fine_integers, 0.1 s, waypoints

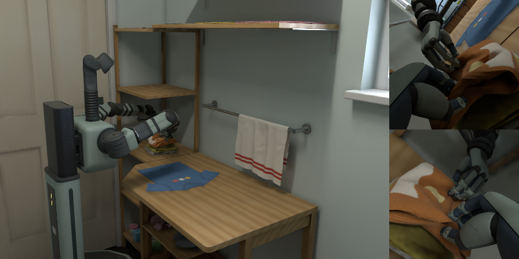R 587 167 89, 11 26 -96, 37 89 28, 2, tips 14 35 103, 19 50 106, 3 49 105, -11 44 103. L 603 269 91, 0 -31 -95, -5 95 -31, 2, tips 14 -35 103, 18 -51 106, 4 -49 105, -11 -46 103. Base. Camera -641 -1671 726, 60 76 -25, 79 -61 1
58707,16696,8928,5977,29945,4352,183,1378,3484,10314,1917,5003,10575,258,4852,10494,-1065,4444,10280,60300,26924,9075,834,-30930,4901,236,1425,-3508,10261,1776,-5086,10565,406,-4922,10497,-1066,-4588,10276,0,0,0

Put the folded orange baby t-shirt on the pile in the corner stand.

58861,16807,6695,5836,29960,4385,0,1514,5299,9495,1719,3664,10061,326,4191,10192,-1040,4290,10208,60615,26999,6883,983,-30968,4885,0,1525,-5078,9543,1692,-3680,10030,415,-4353,10251,-1075,-4524,10212,-5,-20,-6
